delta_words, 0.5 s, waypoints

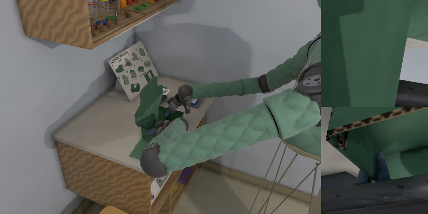R 47 1009 1460, -48 85 22, -44 -1 -90, 10. L -56 991 1255, -78 50 38, -44 0 -90, 2. Base. Camera 1048, 0 55 84, 100 -1 0

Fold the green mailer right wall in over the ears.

R left 1 down 21 away 1 cw 1 close 2 L right 1 down 6 away 1 cw 1 tipleft 1 close 2 B500500500
